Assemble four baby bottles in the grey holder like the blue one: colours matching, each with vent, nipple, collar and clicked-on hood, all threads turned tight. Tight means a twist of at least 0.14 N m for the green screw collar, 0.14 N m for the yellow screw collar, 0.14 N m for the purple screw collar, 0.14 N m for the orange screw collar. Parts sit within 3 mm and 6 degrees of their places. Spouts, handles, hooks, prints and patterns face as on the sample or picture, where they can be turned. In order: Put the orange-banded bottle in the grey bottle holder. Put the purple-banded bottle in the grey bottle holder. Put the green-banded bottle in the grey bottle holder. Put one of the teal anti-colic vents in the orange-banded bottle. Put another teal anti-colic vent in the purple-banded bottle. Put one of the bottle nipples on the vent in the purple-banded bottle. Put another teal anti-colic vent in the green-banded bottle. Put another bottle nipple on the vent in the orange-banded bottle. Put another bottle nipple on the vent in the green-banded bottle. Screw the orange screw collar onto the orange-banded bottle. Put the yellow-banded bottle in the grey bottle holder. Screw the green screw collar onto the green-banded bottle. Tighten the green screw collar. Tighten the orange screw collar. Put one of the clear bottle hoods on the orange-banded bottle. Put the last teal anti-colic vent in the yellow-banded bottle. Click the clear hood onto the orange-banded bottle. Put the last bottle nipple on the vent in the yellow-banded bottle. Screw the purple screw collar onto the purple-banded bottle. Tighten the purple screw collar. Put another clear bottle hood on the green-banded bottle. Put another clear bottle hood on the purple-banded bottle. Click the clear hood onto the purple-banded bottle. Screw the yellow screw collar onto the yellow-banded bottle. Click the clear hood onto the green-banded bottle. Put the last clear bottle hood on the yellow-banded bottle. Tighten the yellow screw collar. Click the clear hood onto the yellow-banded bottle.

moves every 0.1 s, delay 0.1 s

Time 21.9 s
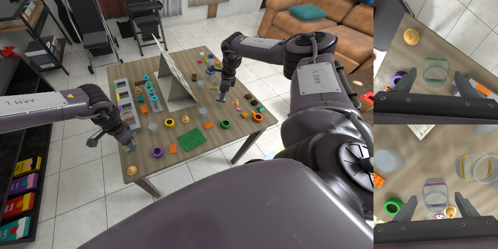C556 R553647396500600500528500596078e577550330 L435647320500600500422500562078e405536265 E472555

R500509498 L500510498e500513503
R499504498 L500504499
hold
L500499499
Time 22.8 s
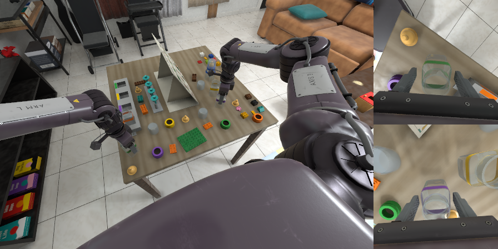C556 R553650396500600500528500596055e576551331 L435650320500600500422500562071e404538265 E472555

hold
hold
R500499498500500500495
L499499498500500500495
hold
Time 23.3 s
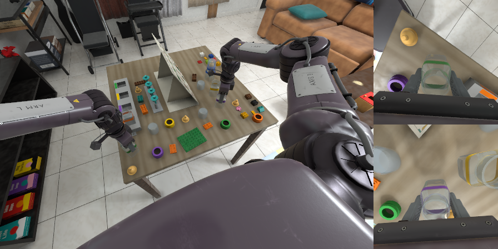C556 R553650396500600500528500596053e576551331 L435650320500600500422500562053e404538265 E472555

hold
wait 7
R500489498 L499492498
R500479498500503500500 L499482497501501500500
R499474498500515500500 L499468493501505500500
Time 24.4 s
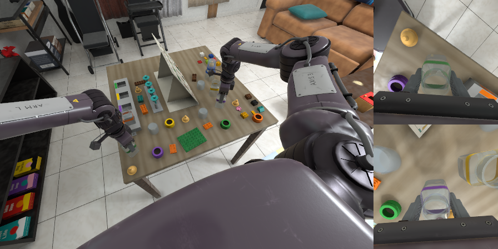C556 R553647396500600500528500596053e577549330 L435648320500600500422500563053e403536264 E472555

R500473498500528500500 L498461487500510500500
R500474498500534500500 L496467474499514500500
R500476498500534499500 L495479463499514500500e486479477
R499482498500527499500 L495490467500511500500
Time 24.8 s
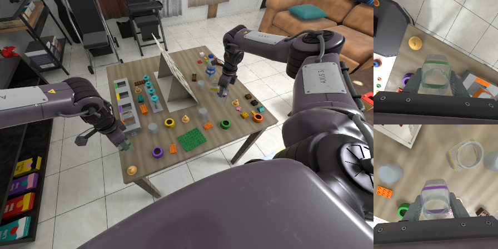C556 R553637397500600500565500576053e579547329 L434634312500600500433500575053e398526255 E472555

R499489498500517500500e494496502 L497497478500507500500
R500495499500508500500e494495502 L499501489
L500500496500501500500
hold
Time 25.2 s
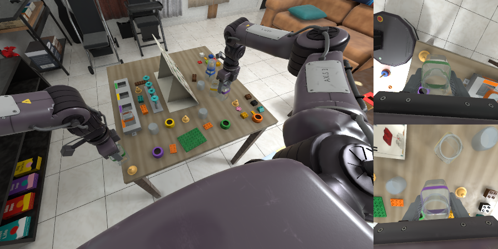C556 R553633397500600500580500560053e579545330 L433633304500600500440500580053e396525251 E472555

hold
hold
hold
R500497498 L499497499
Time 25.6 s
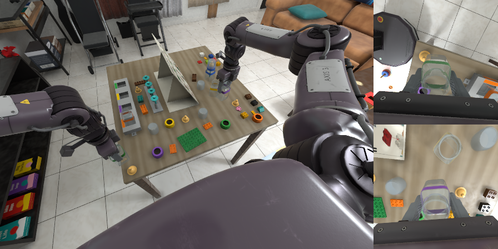C556 R553633397500600500580500560053e579545329 L433633304500600500440500580053e395524251 E472555

R500491498e496493502 L499491499e501492502
R500482498e496484502 L500483499e502483503
R499475498e496479502 L500476499e502479502
R500473498e496479502 L500474498e501479500
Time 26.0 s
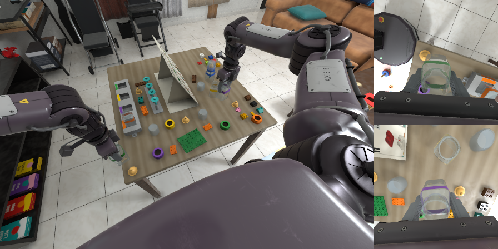C556 R553632397500600500580500560053e579544329 L433632304500600500440500580053e396523251 E472555

R500476498e495481502 L500477498e501481501
R500480498e495482502 L499481499e501483502
R499484498e495484502 L499484499e501484503
R499490498e495488503 L500490499e501488505
